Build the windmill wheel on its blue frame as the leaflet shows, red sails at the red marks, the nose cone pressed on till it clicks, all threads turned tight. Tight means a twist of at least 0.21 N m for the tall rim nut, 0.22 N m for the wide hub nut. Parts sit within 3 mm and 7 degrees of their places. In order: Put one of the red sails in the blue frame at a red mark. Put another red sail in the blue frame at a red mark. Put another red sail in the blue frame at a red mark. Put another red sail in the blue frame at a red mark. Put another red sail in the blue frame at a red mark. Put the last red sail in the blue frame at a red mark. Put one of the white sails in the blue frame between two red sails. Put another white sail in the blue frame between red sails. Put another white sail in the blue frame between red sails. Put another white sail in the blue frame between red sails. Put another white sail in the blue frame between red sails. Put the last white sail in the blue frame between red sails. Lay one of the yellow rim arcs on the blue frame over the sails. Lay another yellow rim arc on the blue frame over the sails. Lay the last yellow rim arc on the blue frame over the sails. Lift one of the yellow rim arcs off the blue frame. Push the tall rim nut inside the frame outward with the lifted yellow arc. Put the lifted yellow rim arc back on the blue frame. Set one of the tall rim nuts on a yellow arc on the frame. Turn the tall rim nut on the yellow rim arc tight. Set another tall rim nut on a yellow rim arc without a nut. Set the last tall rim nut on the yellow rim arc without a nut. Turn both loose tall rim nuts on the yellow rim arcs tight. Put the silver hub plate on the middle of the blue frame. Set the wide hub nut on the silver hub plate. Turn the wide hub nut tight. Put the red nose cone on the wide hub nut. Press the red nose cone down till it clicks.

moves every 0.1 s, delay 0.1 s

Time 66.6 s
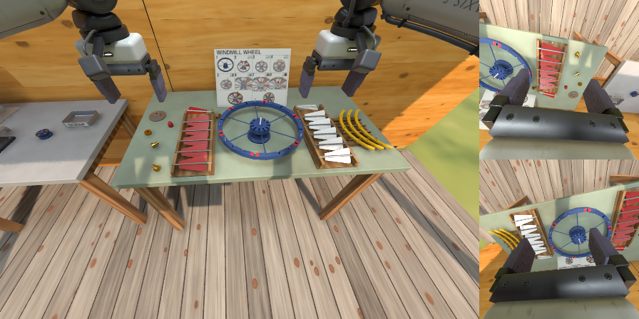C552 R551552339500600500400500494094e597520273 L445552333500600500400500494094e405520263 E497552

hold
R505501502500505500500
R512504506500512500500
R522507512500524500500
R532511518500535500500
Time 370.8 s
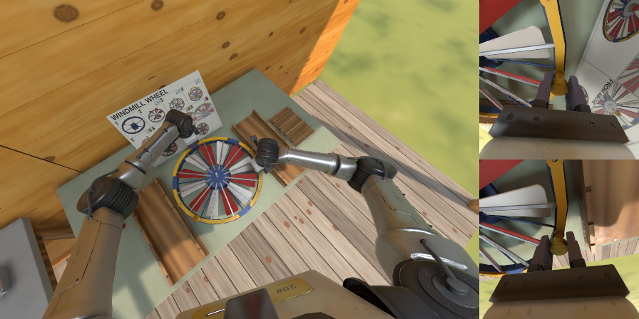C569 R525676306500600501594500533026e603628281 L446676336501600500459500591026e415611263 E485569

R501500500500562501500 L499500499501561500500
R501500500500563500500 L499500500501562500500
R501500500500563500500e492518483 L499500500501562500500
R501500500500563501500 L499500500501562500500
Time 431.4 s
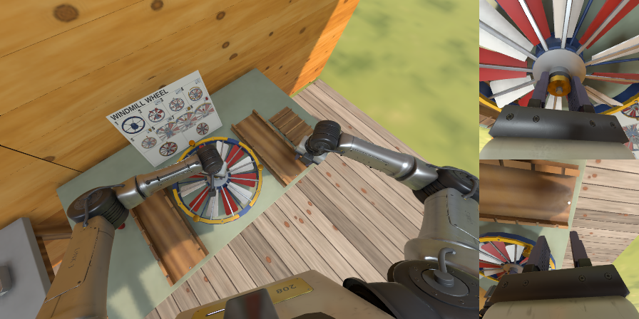C569 R565655309500600500583500444037e636607268 L476677299500600499404500527035e409616256 E485569

L499500501500561499500
L499500501500560499500
L499500501500560499500e499481511
L499500501500560500500
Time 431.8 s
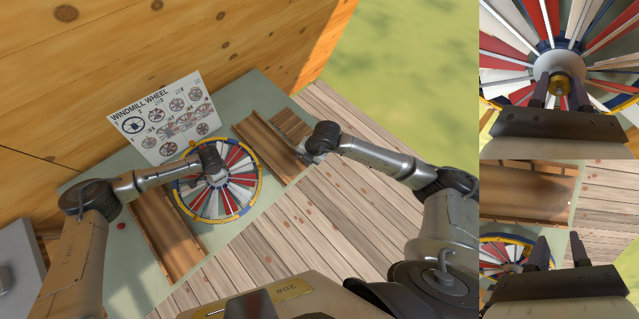C569 R565655309500600500583500444037e636607268 L476677299500600499466501594035e408607261 E485569

L499500501500560500500
L499500501500561500500
L499500502500561500500
L499500502501560500500
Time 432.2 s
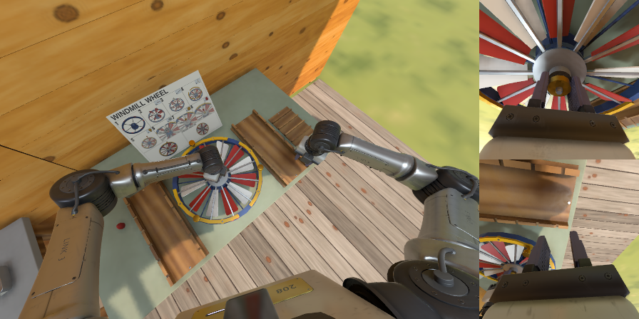C569 R565655309500600500583500444037e636607268 L476677298499600499548501588035e408601265 E485569

L499500502501560500500e503483509
L499500502500560500500
L500500502500560499500
L500500502501560499500
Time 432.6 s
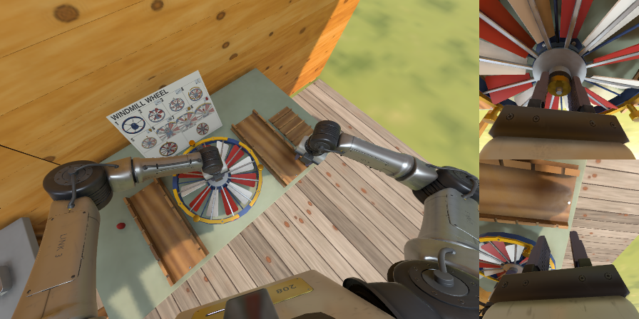C569 R565655309500600500583500444037e636607268 L476677298499600499594501533035e409596267 E485569

L500500502501561499500
L500500502501561499500e504485507
L501500502500557499500
L501500502500537499500
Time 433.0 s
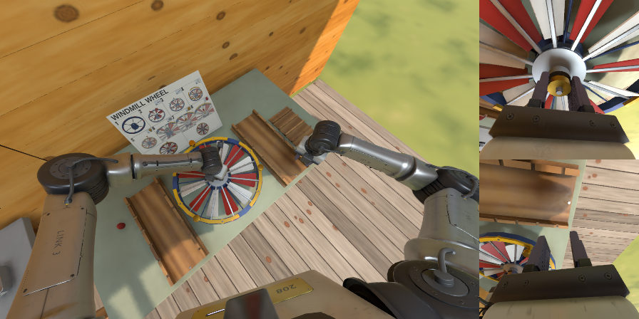C569 R565655309500600500583500444037e636607268 L476677298499600500587501451035e411591270 E485569

L501500502500515499500
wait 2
L501500502500500499510
L501500502500500499507
hold
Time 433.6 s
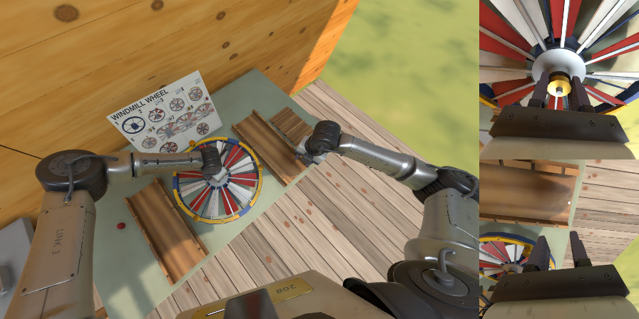C569 R565655309500600500583500444037e636607268 L476677298500600500574501433035e412589271 E485569

hold
L501500500500496500500
L500500499500476500500
L500500500500455500500
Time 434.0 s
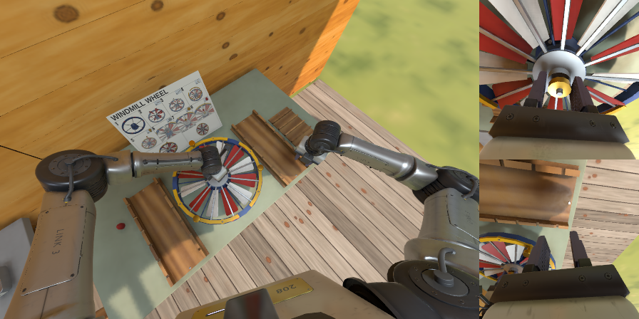C569 R565655309500600500583500444037e636607268 L476677299500600501576500435042e412589271 E485569

L500500500500442500500e497511495
L500500500500440500500
L500500500500439500500
L499500500499439500500
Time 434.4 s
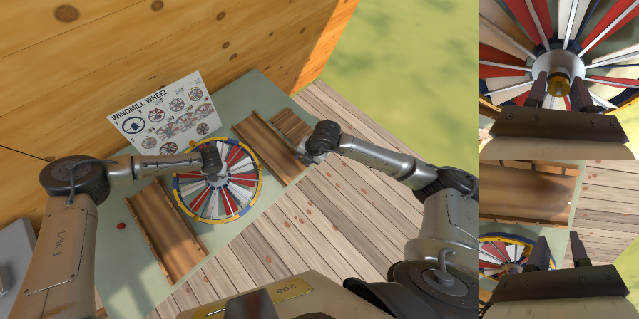C569 R565655309500600500583500444037e636607268 L476677299500600501599500511042e410595268 E485569

L499500500499439501500
L500500500500440501500e498512494
L501500500500440500500
L500500500500440500500
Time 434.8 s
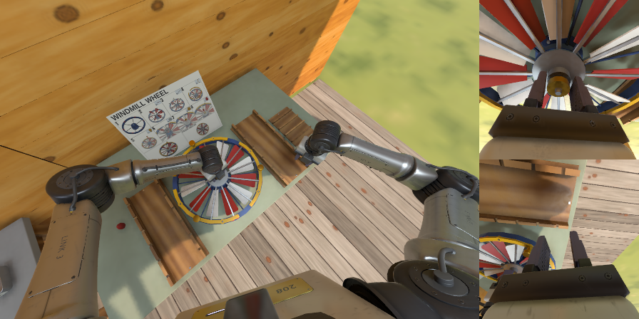C569 R565655309500600500583500444037e636607268 L476677299499600500565501576042e409599265 E485569

L499501500500439500500
L500500500500439501500e499514492
L501500500500439501500
L500500500500439500500
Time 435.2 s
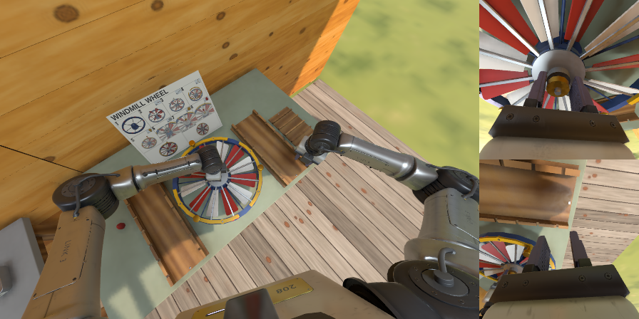C569 R565655309500600500583500444037e636607268 L476677299499600499474501597042e408607261 E485569

L500501500500440500500
L500501499500440500500e501516490
L500500500500440500500
L500500500500439500500
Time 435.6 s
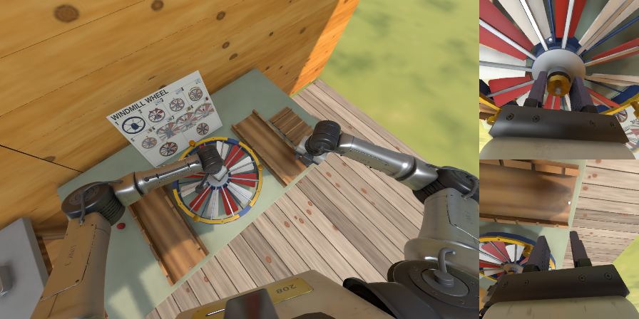C569 R565655309500600500583500444037e636607268 L476677299500600499415501553042e408613258 E485569

L500500500499439500500
L500500500500440501500e504516490
L500500500500440501500
L500500500500443500500
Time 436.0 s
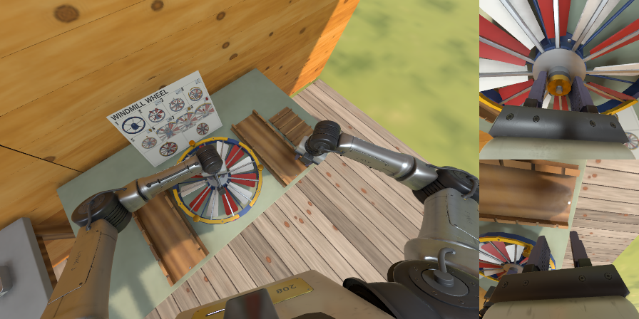C569 R565655309500600500583500444037e636607268 L476677299500600499408500461042e410621252 E485569

L500501500500463500500
L500501500500485500500
hold
hold
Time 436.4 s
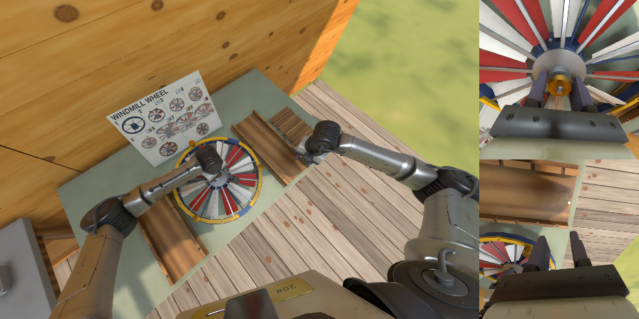C569 R565655309500600500583500444037e636607268 L476677299501600499434500425042e411625250 E485569

L500499500500501500460
L500499500500501500460
L500500500500500500460
hold
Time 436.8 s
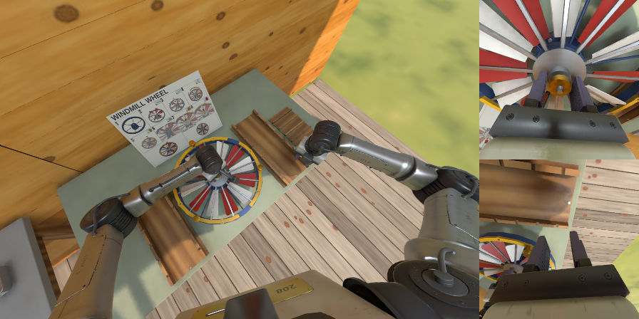C569 R565655309500600500583500444037e636607268 L476677299501600499433500426042e411625250 E485569

L501500500500500500465
hold
L501500500500504500500
L501500500500524500500e497490507
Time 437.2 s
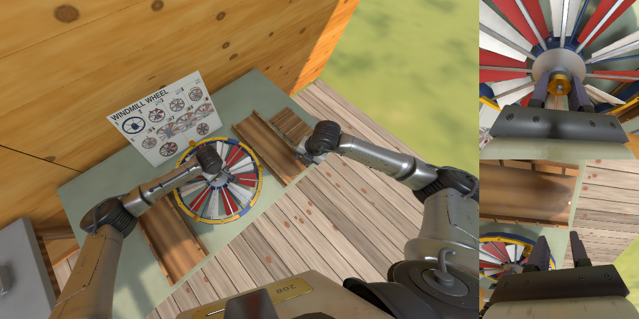C569 R565655309500600500583500444037e636607268 L476677299501600499432500427035e411625250 E485569

L501500500500547500500
L501500500500559499500
L501500500500561499500
L500500500500562499500e496480513
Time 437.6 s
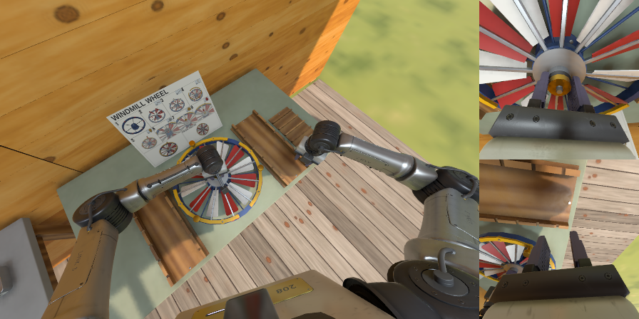C569 R565655309500600500583500444037e636607268 L476677299500600499402500481035e409620253 E485569

L500500499500562499500
L500500499500561499500
L499500500500561499500
L499500500500562499500e498481511
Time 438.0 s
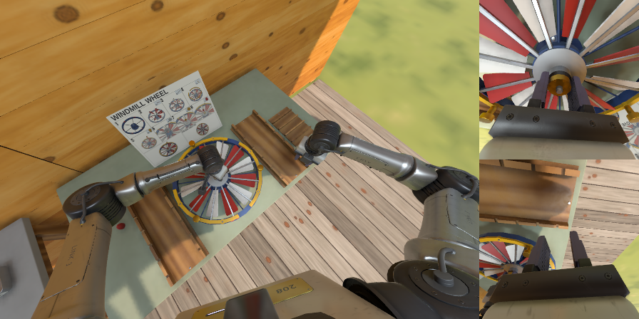C569 R565655309500600500583500444037e636607268 L477677299500600499422500562035e408612258 E485569

L498500500500562500500
L498500500500562500500
L498500501500561500500
L498500501500561500500e502483510
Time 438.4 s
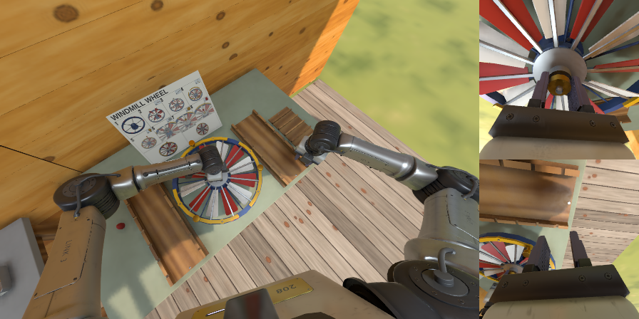C569 R565655309500600500583500444037e636607268 L477677298500600499509501600035e408604263 E485569

L498500502501562500500
L498500502501562500500
L498500503501562500500
L499500503501561500500e504484508
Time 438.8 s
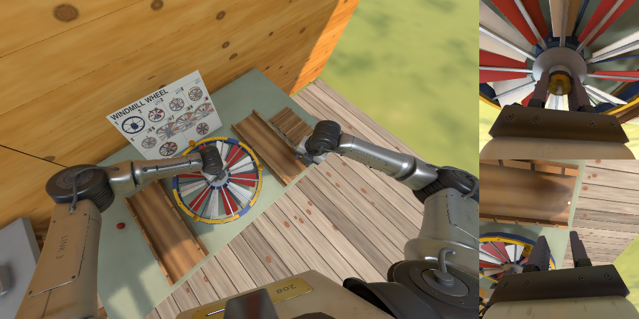C569 R565655309500600500583500444037e636607268 L476677298499600499582501557034e409597267 E485569

L499500503501561499500
L500500503501562499500
L500500503501562499500
L501500503501562499500
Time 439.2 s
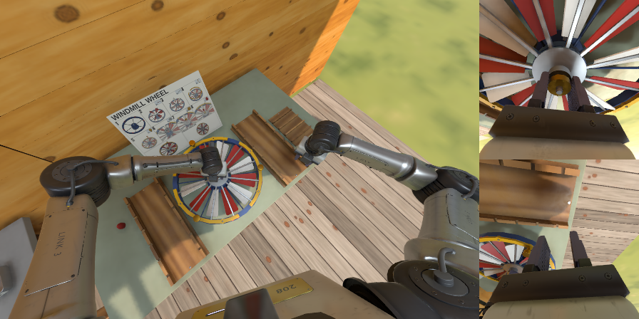C569 R565655309500600500583500444037e636607268 L476677298499600500597501475034e411592269 E485569

L501500503501558499500e505486507
L501500503500537499500
L502500503500515499500
hold
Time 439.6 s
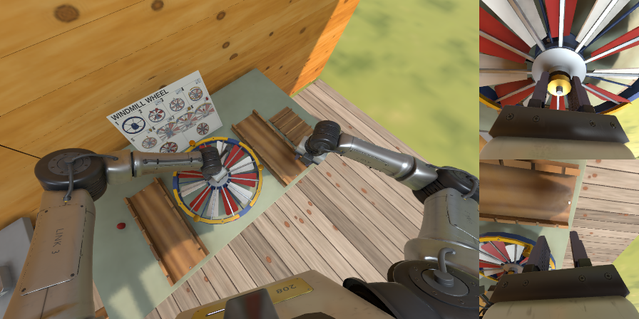C569 R565655309500600500583500444037e636607268 L476677298500600500570500428034e412588271 E485569

hold
L502500503500500499510
L502500503500500499507
hold
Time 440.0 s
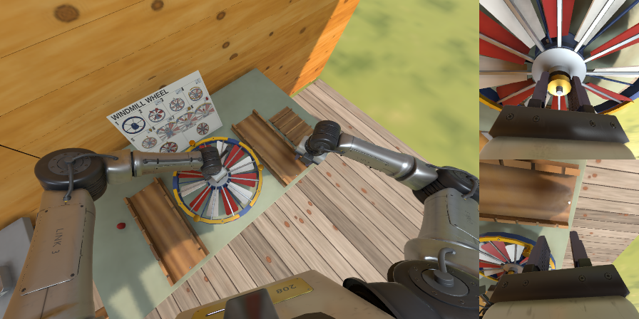C569 R565655309500600500583500444037e636607268 L476677298500600500568500427034e412588271 E485569

hold
L501500502500499500500
hold
L500500499500496500500
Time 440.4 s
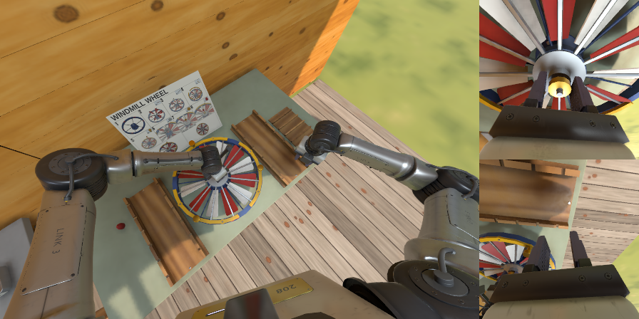C569 R565655309500600500583500444037e636607268 L476677299500600500569500427041e412588271 E485569

L501500500500476500500
L500500500500455500500
L499501500500443500500
L500500500500440500500e496512494
